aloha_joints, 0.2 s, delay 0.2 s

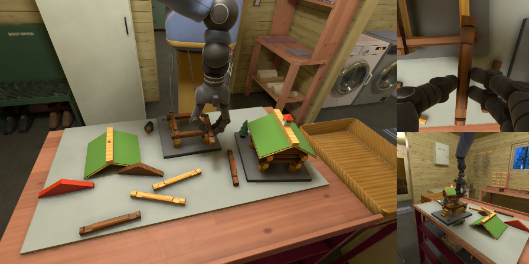R joints 102 15 -113 99 -68 8 75, 739 42 159, 1 2 -100, -15 99 2, 13, tips 0 -18 177, 15 18 178, -15 18 178. Torso joints 817. Base. Camera 1296 -7 617, -76 1 -65, -2 100 5
[1.787, 0.262, -1.970, 1.734, -1.184, 0.143, 1.305, 0.09, 0.000, -0.018, 0.177, 0.015, 0.018, 0.178, -0.015, 0.018, 0.178, 0.817, 0.000, 0.000, 0.000]

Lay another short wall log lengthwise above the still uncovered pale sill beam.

[1.793, 0.322, -1.965, 1.956, -1.168, 0.087, 1.344, 0.00, 0.000, -0.008, 0.173, 0.015, 0.012, 0.175, -0.015, 0.010, 0.176, 0.817, 0.000, 0.000, 0.000]
